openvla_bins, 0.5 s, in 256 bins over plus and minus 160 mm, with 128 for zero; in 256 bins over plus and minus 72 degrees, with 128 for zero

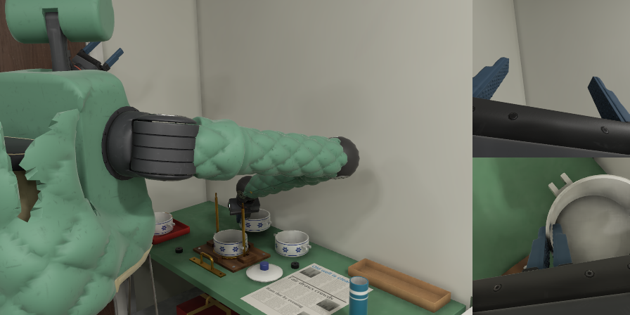R 16 237 1985, -13 62 77, 97 -9 23, 7. L -439 -382 1768, 63 -73 29, 74 44 -50, 110. Camera 819, -3 -96 -27

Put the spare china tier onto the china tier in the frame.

125 61 68 128 128 128 0 128 128 127 128 128 128 255
